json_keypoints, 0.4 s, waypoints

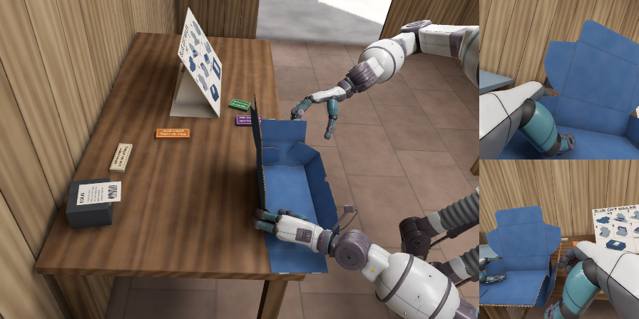R 582 -210 892, 25 61 -75, 97 -17 18, 90, tips 21 3 153, 30 113 154, 6 113 155. L 733 99 800, 39 -75 -53, -91 -24 -33, 57, tips 35 -22 152, 30 -100 154, 6 -98 154. Base. Camera 900 818 1673, -6 -74 -67, -100 2 7
{"right": {"points": [552.5, -282.5, 982.3, 528.6, -200.1, 881.8, 635.6, -219.0, 901.7], "thumb": [21.3, 2.5, 153.1], "index": [30.0, 113.2, 153.8], "middle": [5.8, 113.5, 154.7]}, "left": {"points": [685.7, 189.6, 863.7, 697.8, 89.9, 787.7, 767.6, 108.4, 813.0], "thumb": [34.8, -21.9, 152.5], "index": [29.7, -99.8, 154.5], "middle": [6.1, -97.8, 154.3]}, "base": [0.0, 0.0, 0.000]}

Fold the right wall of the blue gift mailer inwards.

{"right": {"points": [534.3, -217.1, 987.1, 537.6, -153.0, 871.6, 636.8, -171.6, 917.2], "thumb": [21.3, 2.6, 153.1], "index": [30.1, 113.9, 154.8], "middle": [5.8, 113.7, 154.7]}, "left": {"points": [686.0, 188.6, 856.6, 696.6, 89.5, 778.1, 771.1, 109.1, 806.3], "thumb": [21.1, -16.3, 153.0], "index": [29.8, -98.9, 154.5], "middle": [6.1, -97.5, 154.3]}}
